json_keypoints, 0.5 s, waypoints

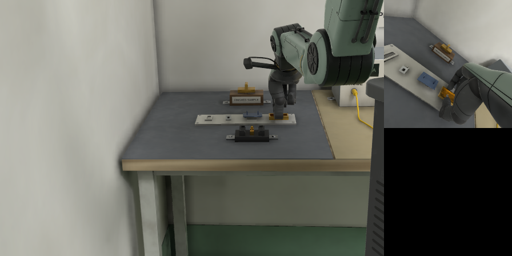R 694 -143 832, 0 0 -100, 91 -42 0, 12, tips 22 34 129, 24 78 131, 8 52 89, -13 48 80. Camera -588 501 1300, 90 -28 -33, -31 -95 -5
{"arm": {"points": [694.0, -143.1, 951.6, 679.8, -135.9, 831.6, 708.8, -149.4, 831.6], "thumb": [22.3, 33.8, 129.1], "index": [23.7, 77.6, 131.2], "middle": [8.0, 52.2, 89.0], "ring": [-13.2, 48.2, 79.9]}}

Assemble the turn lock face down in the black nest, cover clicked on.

{"arm": {"points": [694.1, -143.2, 952.6, 685.3, -138.5, 832.6, 703.4, -146.9, 832.6], "thumb": [22.8, 37.9, 126.8], "index": [24.5, 71.6, 128.4], "middle": [8.0, 52.2, 85.0], "ring": [-13.2, 48.3, 75.0]}}
